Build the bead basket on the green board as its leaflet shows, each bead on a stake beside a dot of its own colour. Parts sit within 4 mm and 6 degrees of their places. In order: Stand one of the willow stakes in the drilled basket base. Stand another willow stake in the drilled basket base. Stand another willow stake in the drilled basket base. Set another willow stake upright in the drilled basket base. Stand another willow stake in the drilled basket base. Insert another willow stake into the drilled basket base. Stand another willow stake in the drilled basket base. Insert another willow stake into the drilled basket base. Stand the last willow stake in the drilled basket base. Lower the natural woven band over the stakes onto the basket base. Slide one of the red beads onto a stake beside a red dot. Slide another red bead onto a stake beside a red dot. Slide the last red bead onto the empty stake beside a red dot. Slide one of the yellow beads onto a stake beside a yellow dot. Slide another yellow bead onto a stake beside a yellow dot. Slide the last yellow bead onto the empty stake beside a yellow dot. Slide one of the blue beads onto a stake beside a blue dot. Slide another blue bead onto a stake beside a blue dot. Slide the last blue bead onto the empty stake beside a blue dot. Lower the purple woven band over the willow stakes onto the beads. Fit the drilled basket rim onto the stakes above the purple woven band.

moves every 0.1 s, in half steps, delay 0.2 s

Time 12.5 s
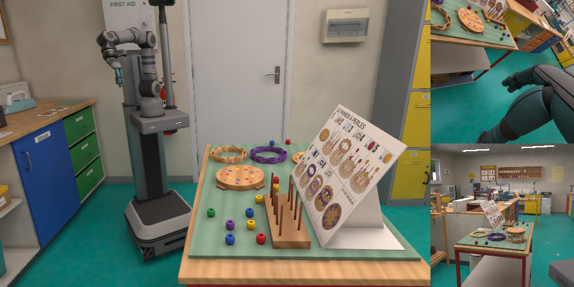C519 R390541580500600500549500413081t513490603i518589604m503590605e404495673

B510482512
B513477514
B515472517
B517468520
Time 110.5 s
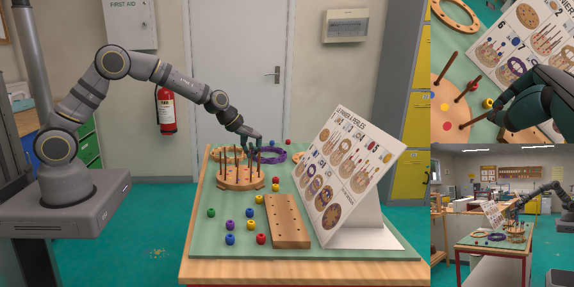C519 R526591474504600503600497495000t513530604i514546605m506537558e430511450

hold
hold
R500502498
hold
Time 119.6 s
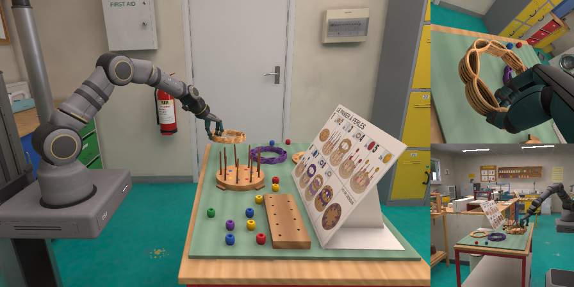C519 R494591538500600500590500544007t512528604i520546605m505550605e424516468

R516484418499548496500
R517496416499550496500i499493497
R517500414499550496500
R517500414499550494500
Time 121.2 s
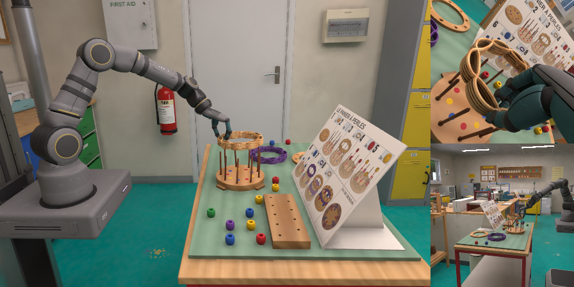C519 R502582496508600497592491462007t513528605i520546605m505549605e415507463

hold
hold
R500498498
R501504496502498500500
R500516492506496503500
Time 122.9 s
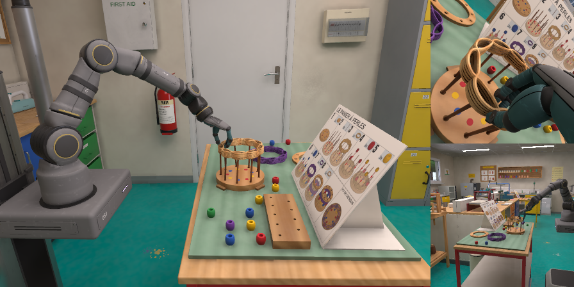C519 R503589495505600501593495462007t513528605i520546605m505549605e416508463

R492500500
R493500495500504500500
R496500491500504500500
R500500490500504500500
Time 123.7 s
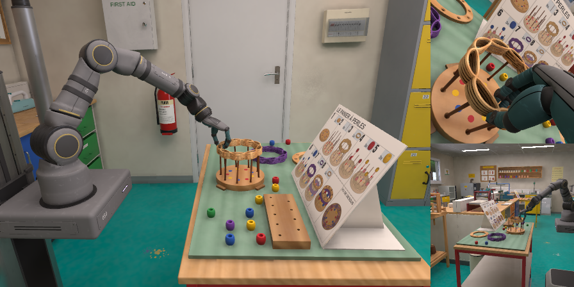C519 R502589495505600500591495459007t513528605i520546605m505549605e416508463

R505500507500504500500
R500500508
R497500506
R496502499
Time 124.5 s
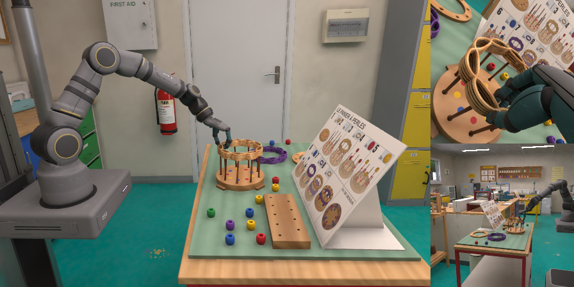C519 R502590496505600500590495457007t513528605i520546605m505549605e417509465

R501506496500506500500
R501514496500508500500
R501534496500508500500
R500552498t502512496
R500570498
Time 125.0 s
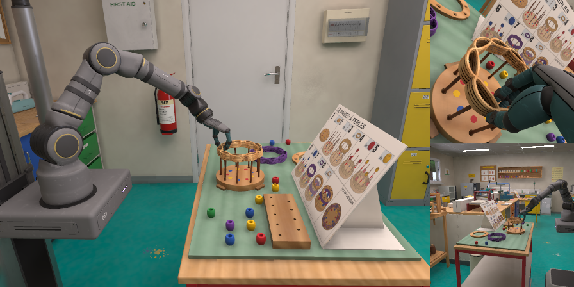C519 R502591496505600500589495454007t512528605i520546605m505549605e417510465

R500580498
R500576498
R500564498
R500546498
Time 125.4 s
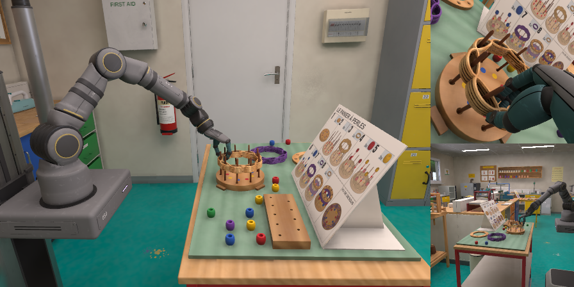C519 R502602496505600500588495453007t513528605i520546605m505549605e420514469

R500532498
hold
hold
hold
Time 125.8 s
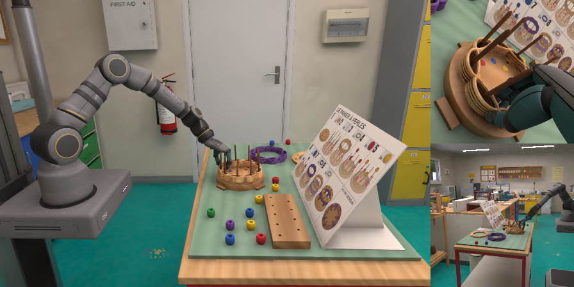C519 R502610496505600500588495453007t513528605i520546605m505549605e421518473

hold
R500500498t501509497i499495498m500496498
Rt500503499i500498499m500499499
Rt500499500i500501500m500501500
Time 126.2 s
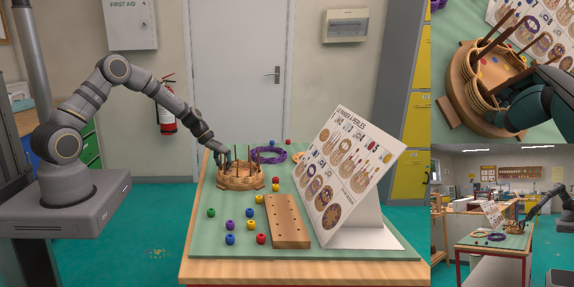C519 R502611496505600500588495453007t513528605i520546605m505549605e422518473

Rt500499500i500502500m500501500
Rt500498500i500502500m500502500
Rt500498500i500503500m500502500
Rt500495500i500507500m500506500
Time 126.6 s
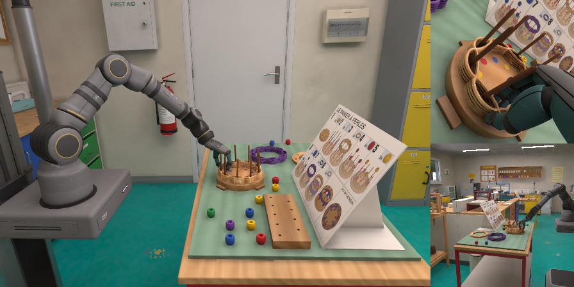C519 R502611496505600500588495453011t513526605i520547605m506551605e422518473

Rt500496500i500508500
Rt500498500
hold
R500494498
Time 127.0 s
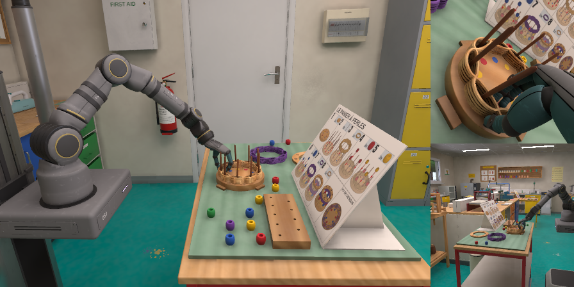C519 R502611496505600500588495453021t513522605i520554605m506556605e422518473

R500470498
R498440498
R499402496
R501376494502502500500t500498500i500503500m500502500
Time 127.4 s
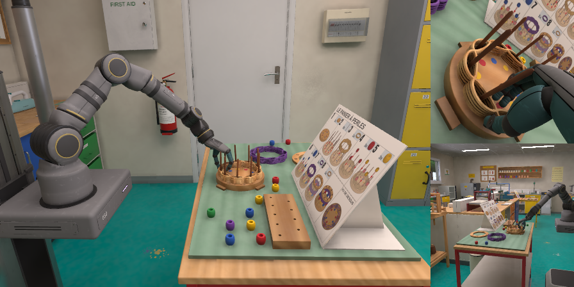C519 R502609496505600500588495453022t513522605i520556605m506557605e421518473

R506366481502506500500t500493500i500507500m500507500
R510374461500512500500
R517416424500522502500
R524462390500532502500
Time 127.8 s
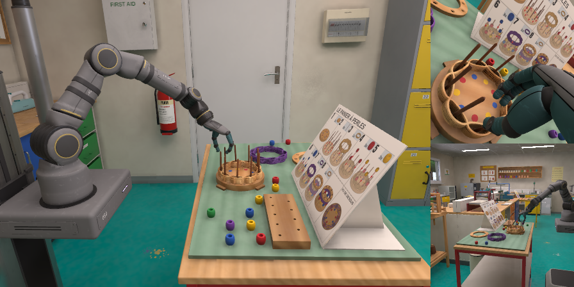C519 R503590495505600501587496452030t513518605i520560605m506561605e418511466

R531500365502538502500
R532518356502542502500
R535522354502542502500
R533522354500542502500
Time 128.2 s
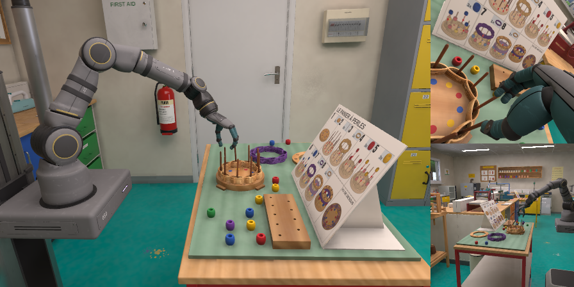C519 R506583478505600500578496438036t513515605i520563605m506564605e417507460

R535522354500542502500
R532522356502542502500
R535522354502542502500
R533522354502542502500
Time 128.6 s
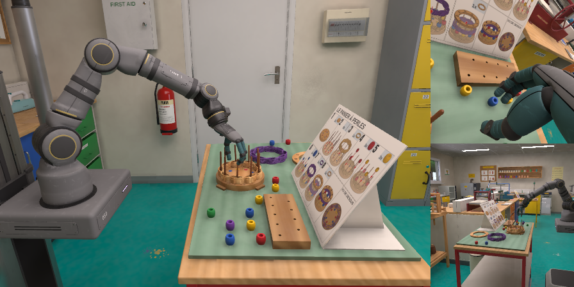C519 R512587455503600500561498421036t513515605i520563605m506564605e422508457

R533522354500542502500
R533522354500542502500
R532524356500542502500
R532530358502542502500
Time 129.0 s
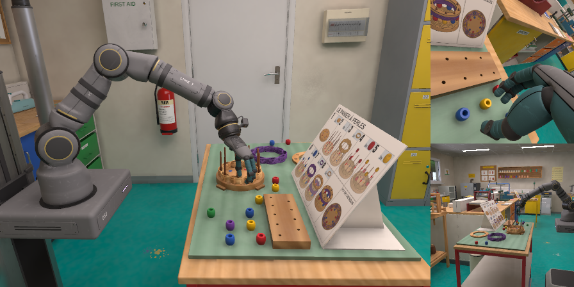C519 R517590431502600500541499409036t513515605i520563605m506564605e430512453

R529552371502538500500
R526574389502532500500
R517586424500522500500
R511580455
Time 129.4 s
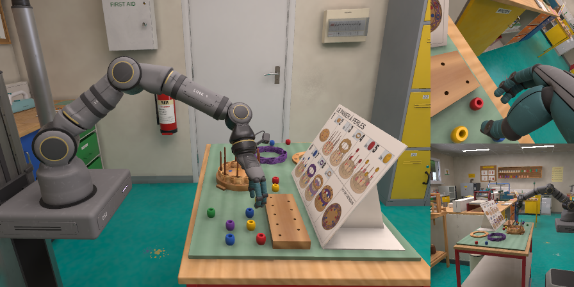C519 R522596409500600500519500402036t513515605i520563605m506564605e440520447

R504554480
R501528494
hold
hold
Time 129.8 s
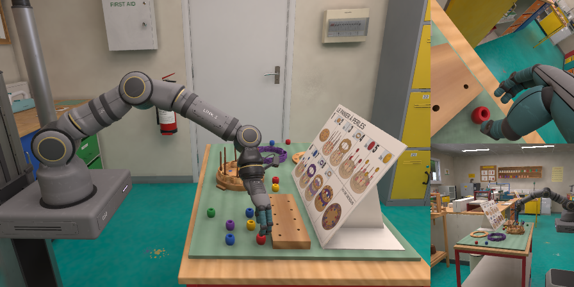C519 R524608402500600500512500401036t513515605i520563605m506564605e448530443

hold
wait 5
R500520500
R500538500
R500548500
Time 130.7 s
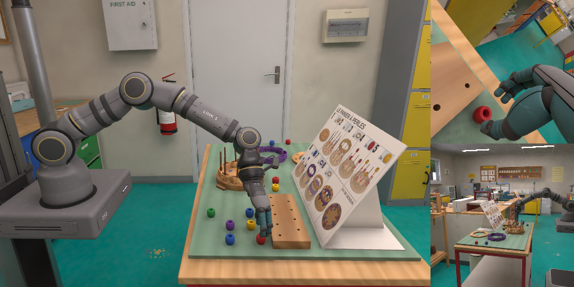C519 R524609402500600500512500401036t513515605i520563605m506564605e448530443

R500542500
R500526500
hold
hold
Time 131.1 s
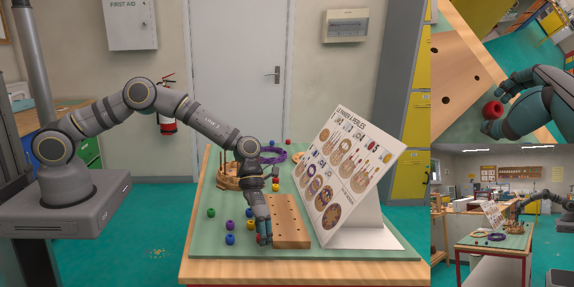C519 R524616402500600500512500401036t513515605i520563605m506564605e449533444

Rt500504500i500498500m500497500
Rt500506500i500496500m500495500
Rt500506500
Rt500505500i500496500m500495500
Rt500505500i500496500m500495500
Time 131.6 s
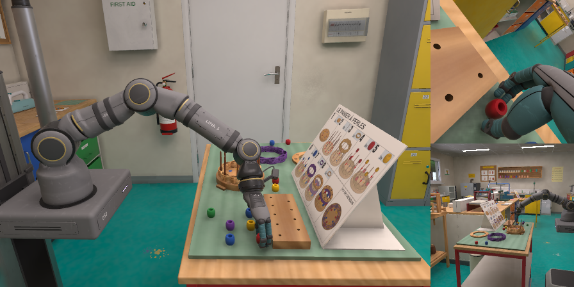C519 R524617402500600500512500401031t513518605i520562605m506561605e450534444

Rt500505500i500496500m500495500
Rt500504500i500496500m500495500
Rt500499500i500496501m499500500
Ri500496500
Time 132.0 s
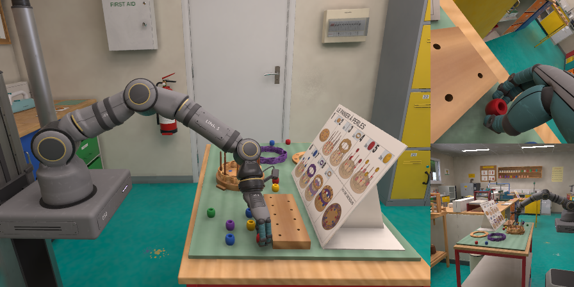C519 R524617402500600500512500401021t513523605i520557605m506556605e450534444

Rt500506499i499500500m500497499
Rt501511498i499499499m500495499
Rm500494498
R498496500t500508498i500498499
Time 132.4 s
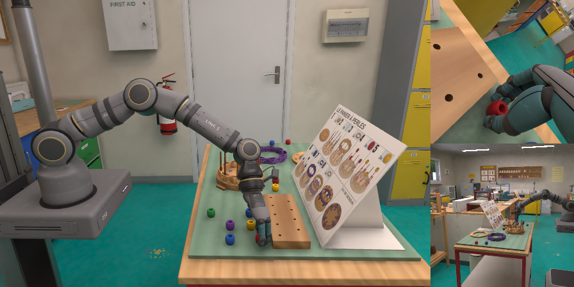C519 R524617402500600500512500401019t513523605i520553605m505556606e450534444

R499472504i500497499m500493498
R499448514500496500500
R501432549500488500500
R501434586500476500500
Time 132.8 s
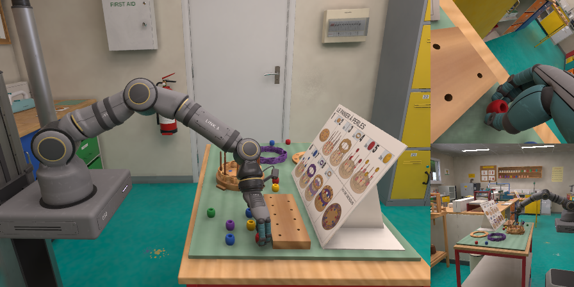C519 R524616402500600500512500401017t513525605i520554605m505555606e449534444

R503440619500470500500
R503444631500466502500
R502446635500464502500
R502446635500464500500
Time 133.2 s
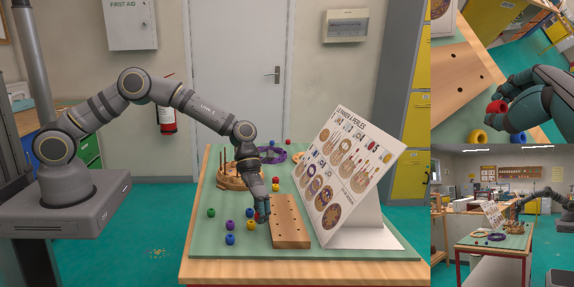C519 R524606413500600500522500402017t513525605i520553605m506555606e445526448

R502448637500464500500
R504448637500464500500
R504446635500464500500
R504446635500464500500
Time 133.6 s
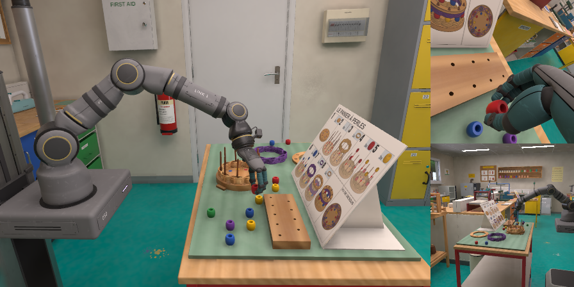C519 R524597435500600500541500409017t513525605i520553605m506555606e438521455

R502446635502464500500
R503448631502466500500
R502456613502470500500t499508498i500499500
R503464588500476500500
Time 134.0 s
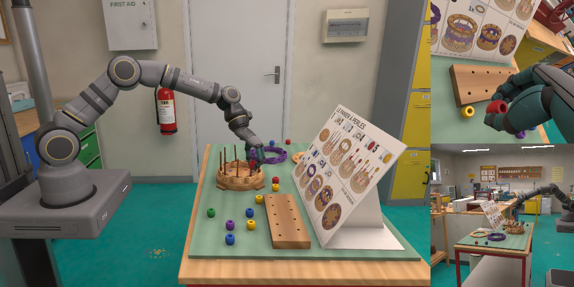C519 R525589457500600500558499419017t513525605i520553605m506555606e434519460

R501478555
R501488527500492500500
hold
hold
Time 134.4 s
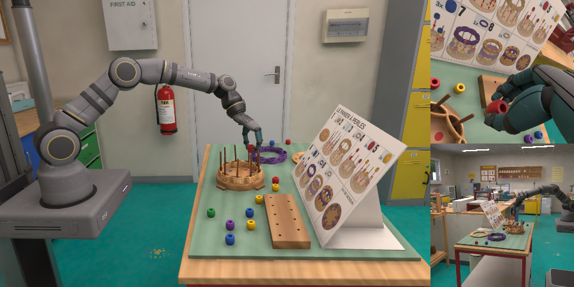C519 R526582473500600500570500428017t513525605i520554605m506555606e433520463

hold
hold
Rm499493497
Rt500509498
R501500496
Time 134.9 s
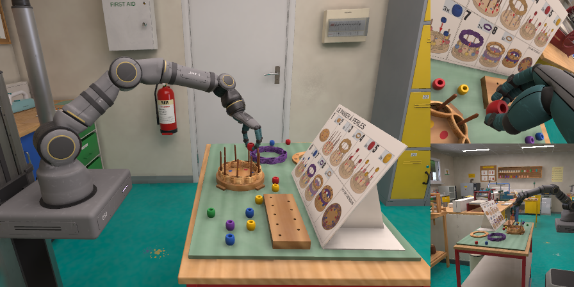C519 R526582475500600500571500429017t513525605i520554605m506555606e433520463

Rm500493497
hold
hold
R502514502
R505530507
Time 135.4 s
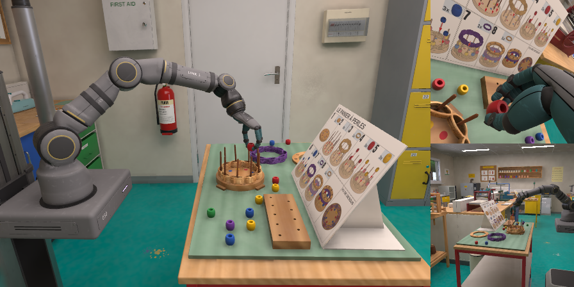C519 R526582475500600500571500429017t513525605i520554605m505555606e433520463

R505538507
R503538505
R502532500
R500532498
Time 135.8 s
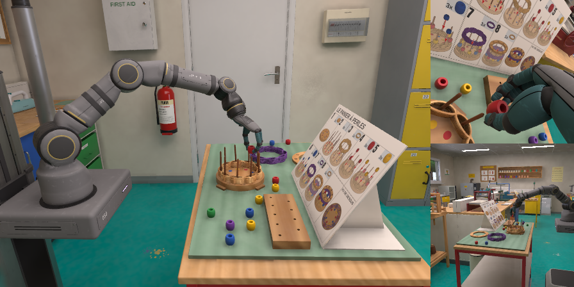C519 R526586476500600500571500429017t513525605i520554605m505555606e434522464

R499544496
R497560493
R496572491
R496574489
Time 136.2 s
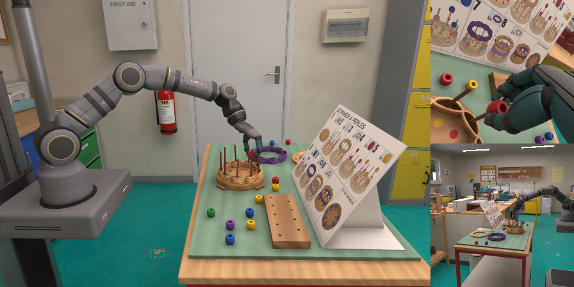C519 R526591476500600500570500429017t513525605i520554605m505555606e435524465

R498560491
R499542494
R498522498
R498510498
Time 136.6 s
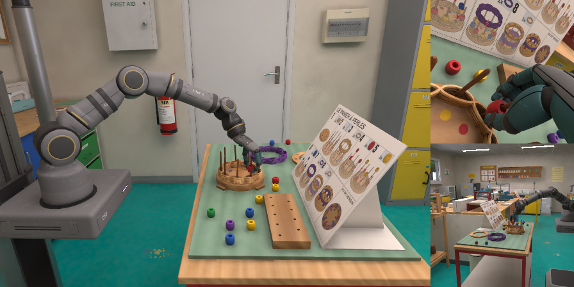C519 R526603475500600500571500429017t513525605i520554605m505555606e436527467

hold
R500500498
hold
hold
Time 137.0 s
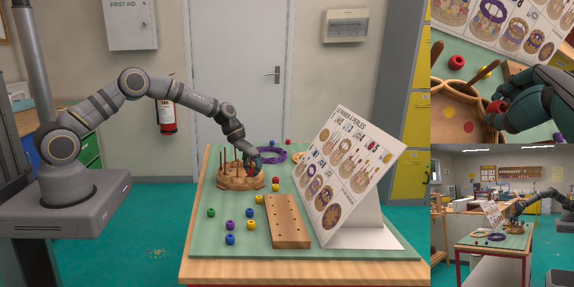C519 R526606475500600500571500429017t513525605i520554605m505555605e437528467

Rt499505499m500497499
Rt500501500i500501500m500499500
Rt500499500m500501500
Rt500498500i500502500m500502500
Rt500498500i500503500m500502500
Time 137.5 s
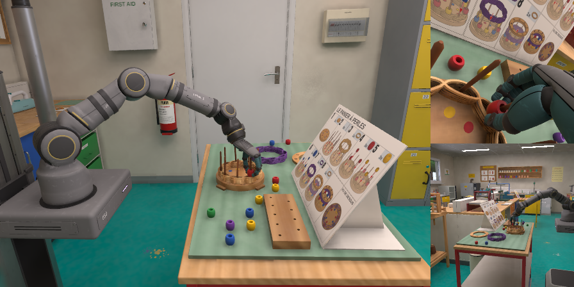C519 R526606475500600500571500429018t513524605i520554605m505555606e437528467

Rt500497500i500503500m500503500
Rt500492499i500508500m500507499
Rt500493499i500506500m500505499
Rt500496499m500503500
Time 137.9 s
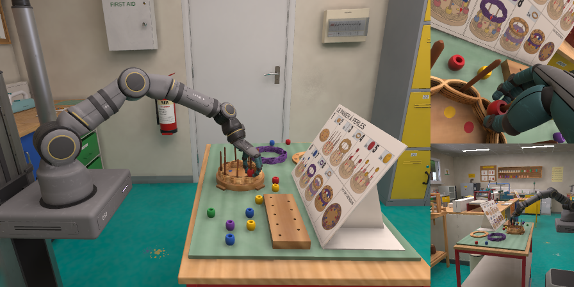C519 R526606475500600500571500429024t513521605i520557605m505558606e437528467

hold
R500484498
R500460498
R500424498
